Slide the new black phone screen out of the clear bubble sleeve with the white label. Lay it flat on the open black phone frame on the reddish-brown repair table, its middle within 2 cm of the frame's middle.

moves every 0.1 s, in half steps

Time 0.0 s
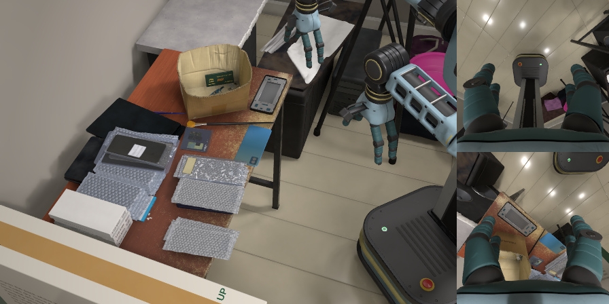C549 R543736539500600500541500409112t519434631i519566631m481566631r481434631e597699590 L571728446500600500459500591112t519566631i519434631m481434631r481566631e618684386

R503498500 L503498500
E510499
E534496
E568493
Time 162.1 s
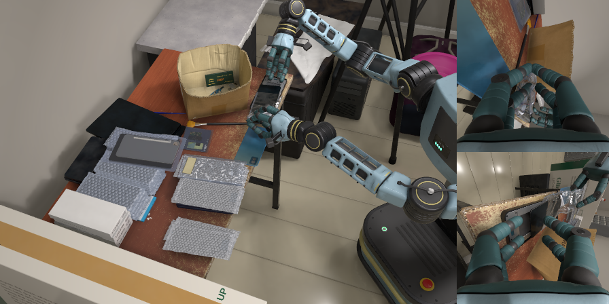C549 R525777559472560425479420444030t519477631i519523631m481524631r481477631e601788586 L507772506424528559485404525000t519504632i519493633m481494633r481510633e607763424

R502500498
Rt500499500
hold
hold
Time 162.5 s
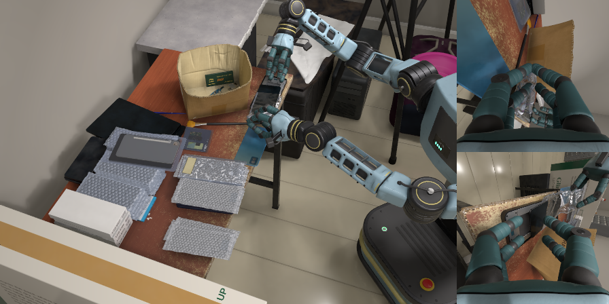C549 R525778559472560425479420444030t519477631i519523631m481524631r481477631e601788586 L507772506424528559485404525000t519504632i519493633m481494633r481510633e607763424

hold
hold
Rt500498500
Rr500498500
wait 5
Rt500498501
hold
Rr500498501
hold
hold
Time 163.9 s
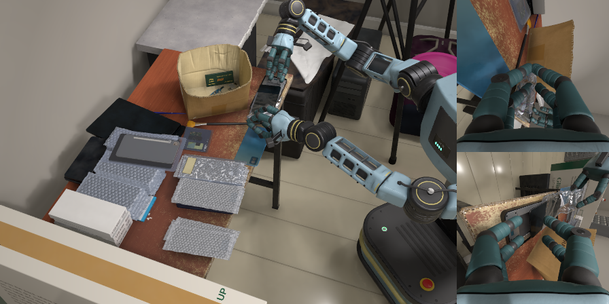C549 R525777559472560425479420444031t519476631i519523631m481524631r481476631e601788586 L507772506424528559485404525000t519504632i519493633m481494633r481510633e607763424

hold
hold
hold
R502500500
hold
hold
Rr500498500
Rt500499500
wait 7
R499492494
R496484486500498500500
R487478472500496500500t500499500
R484480462500492500500t500501500r500501500
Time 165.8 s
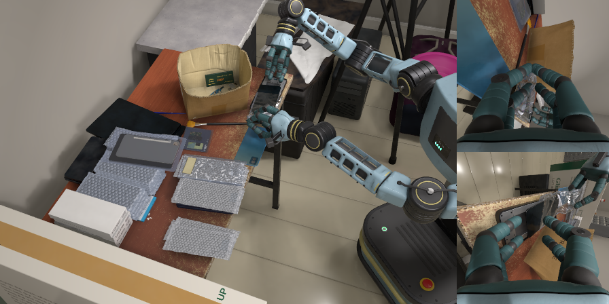C549 R524776557473560425479420443032t519476631i519523631m481524631r481475631e600786586 L507772506424528559485404525000t519504632i519493633m481494633r481510633e607763424

R481488455500490500500t500501500
R481496455500490500500
R484502462500492502500
R490506473
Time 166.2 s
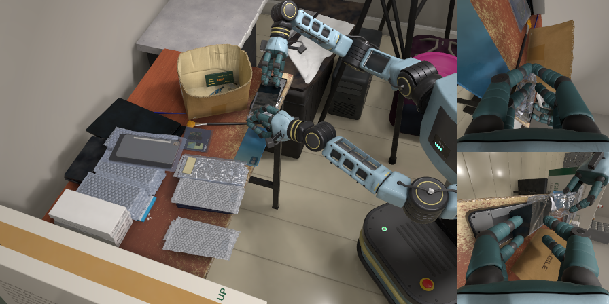C549 R520775550478561424482420442031t519476631i519523631m481524631r481476631e597782586 L507772506424528559485404525000t519504632i519493633m481494633r481510633e607763424

R496508486
R501508494
hold
hold
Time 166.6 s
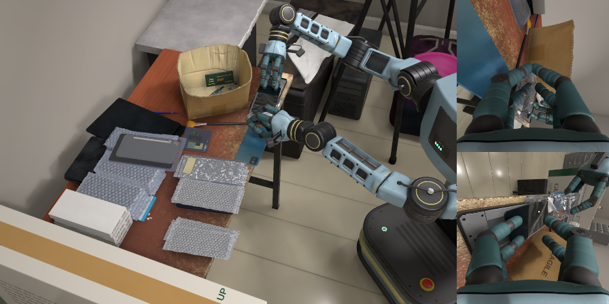C549 R520776548478560423483420442031t519477631i519523631m481524631r481477631e597782586 L507772506424528559485404525000t519504632i519493633m481494633r481510633e607763424

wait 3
Rt500499500
R502500500r500498500
hold
hold
Rr500498501
R502500500
Rt500498500r500497501
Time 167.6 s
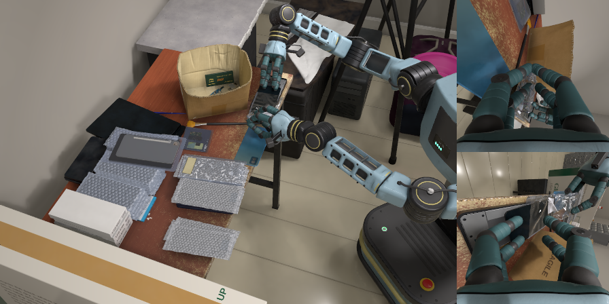C549 R520776548478560423483420442030t519477631i519523631m481524631r481478631e597783586 L507772506424528559485404525000t519504632i519493633m481494633r481510633e607763424

hold
R502500498
Rr500496501
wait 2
Rr500495501
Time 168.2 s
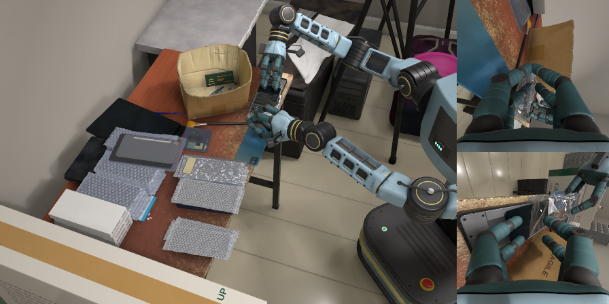C549 R520776548477560424483420442031t519476631i519523631m481524631r481478631e597783586 L507772506424528559485404525000t519504632i519493633m481494633r481510633e607763424

hold
R502502500
R504500501
R505500505t500499501
R508500509500502498500r500494501
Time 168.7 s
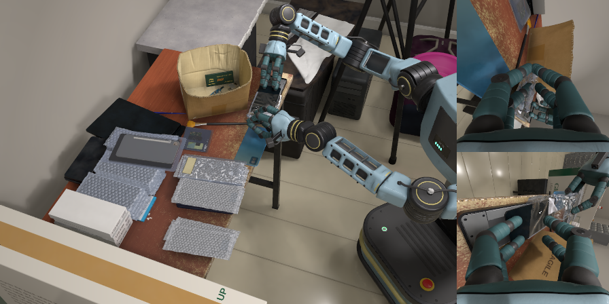C549 R520776549477560423484420442031t519476631i519523631m481524631r481478631e597783586 L507772506424528559485404525000t519504632i519493633m481494633r481510633e607763424

R508500513
R510500515500504500500
R510500515500504500500r500494501
R511502516500504500500r500494501
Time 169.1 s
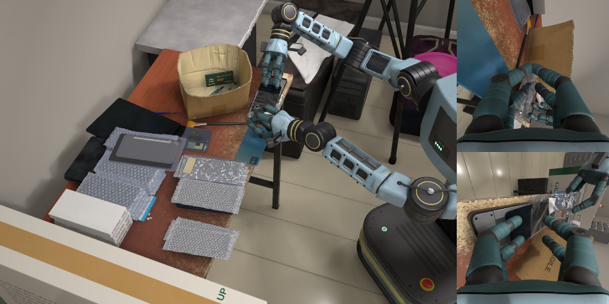C549 R521776551476560424482420442031t519476632i519523631m481524631r481477631e598784586 L507772506424528559485404525000t519504632i519493633m481494633r481510633e607763424

R511500516500504500500
R511500516500504500500
R513500516500504500500t500500499r500493501
R513500516500504500500
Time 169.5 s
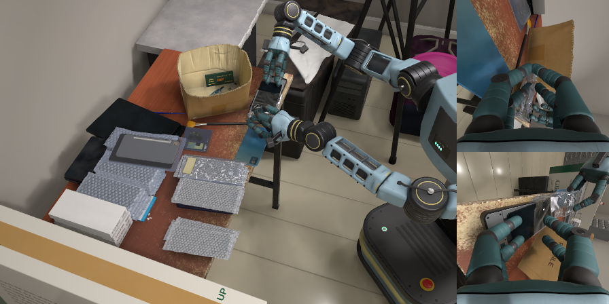C549 R522776554475560424481420443031t519476632i519523631m481524631r481477631e599786586 L507772506424528559485404525000t519504632i519493633m481494633r481510633e607763424

R511500516
R511500516500504498500
R508500515
R508500513500504500500
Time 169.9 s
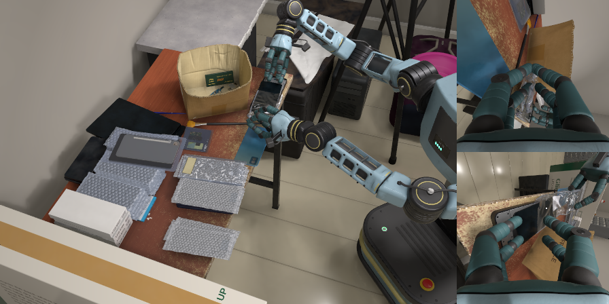C549 R524776557473560425480420443031t519476631i519523631m481524631r481476631e600787585 L507772506424528559485404525000t519504632i519493633m481494633r481510633e607763424

R508500511r500496501
R508498509r500503500
R507500507r500504500
R505500505500502500500
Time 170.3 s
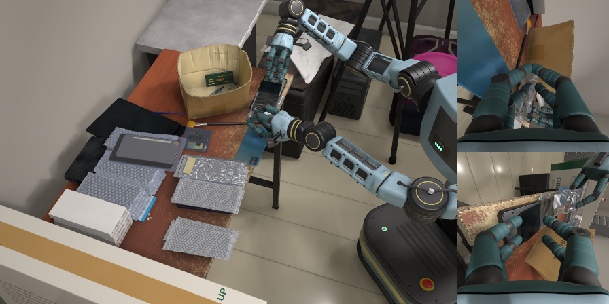C549 R525777559472560425479420444031t519476631i519523631m481524631r481474632e601788585 L507772506424528559485404525000t519504632i519493633m481494633r481510633e607763424

R505498503
hold
Rr500501499
hold
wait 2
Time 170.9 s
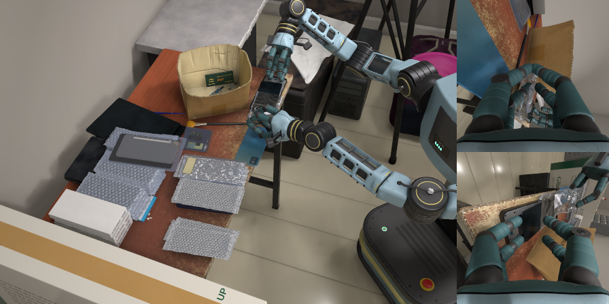C549 R525777559472560425478420444031t519476631i519523631m481524631r481477631e601788585 L507772506424528559485404525000t519504632i519493633m481494633r481510633e607763424

R502500498
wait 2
R502500500
hold
R504500499
R504500499
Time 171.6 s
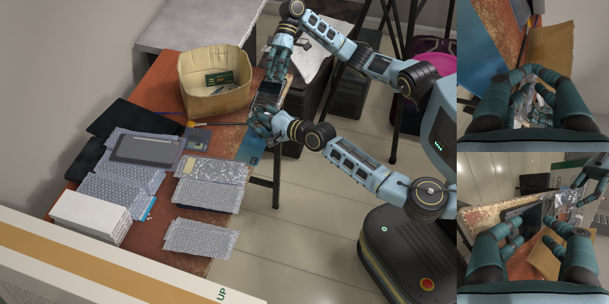C549 R525777559472560425478420444031t519476631i519523631m481524631r481477631e601788585 L507772506424528559485404525000t519504632i519493633m481494633r481510633e607763424

hold
R502500500
R502498498
R499492496500498500500
R496486490500496500500t500500501
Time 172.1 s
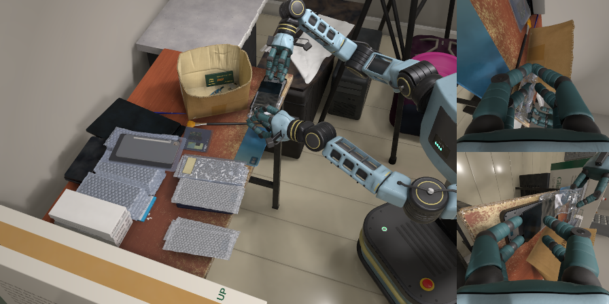C549 R525777559472560425479420444031t519476631i519523631m481524631r481477631e601788585 L507772506424528559485404525000t519504632i519493633m481494633r481510633e607763424

R490482475500492500500
R485482460500490500500
R479488447500490500500
R476494441500490502500
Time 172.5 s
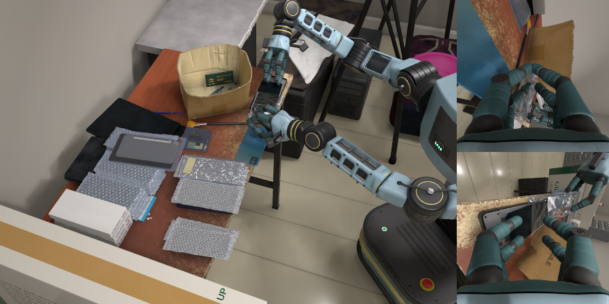C549 R522775554476560424481420443031t519476632i519523631m481524631r481477631e598784586 L507772506424528559485404525000t519504632i519493633m481494633r481510633e607763424

R478502449500492502500
R483508460
R492510477
R498510488
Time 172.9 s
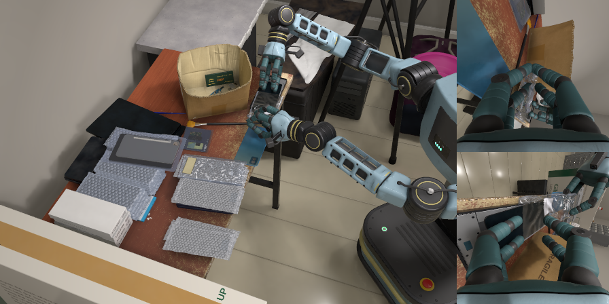C549 R519776546478561423484420442031t519477631i519523631m481524631r481477631e596782586 L507772506424528559485404525000t519504632i519493633m481494633r481510633e607763424

hold
R502504498t500499500
Rt500498500r500499501
Rr500498501
Rt500497500
Rt500496500r500497501
Rr500496501
Rt500496501
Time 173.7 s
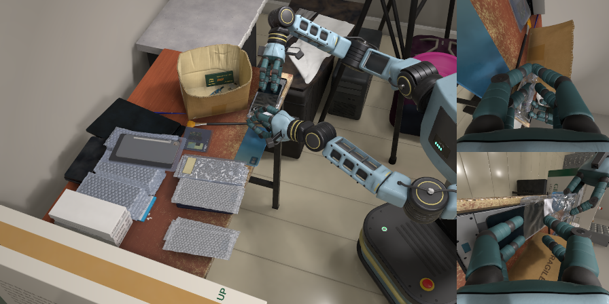C549 R519777546478560423484420442029t519478630i519523631m481524631r481478631e596782586 L507772506424528559485404525000t519504632i519493633m481494633r481510633e607763424

Rt500496501
Rr500495501
Rt500495501r500495502
hold
Rr500494502
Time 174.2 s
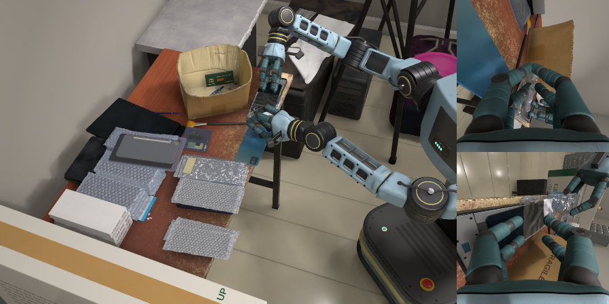C549 R519776546478560423484420442030t519477630i519523631m481524631r481478631e596782586 L507772506424528559485404525000t519504632i519493633m481494633r481510633e607763424

R502502500
Rt500495502r500494501
hold
Rr500494501
Rt500495501r500493501
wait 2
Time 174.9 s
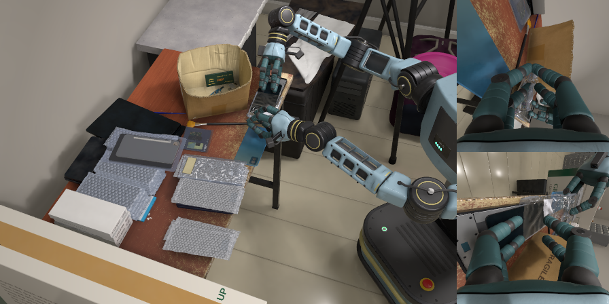C549 R519776546478560423484420442031t519477631i519523631m481524631r481477631e596782586 L507772506424528559485404525000t519504632i519493633m481493633r481510633e607763424

hold
R502502500 L501500494
L498498490
R502500500r500493500 L497498482
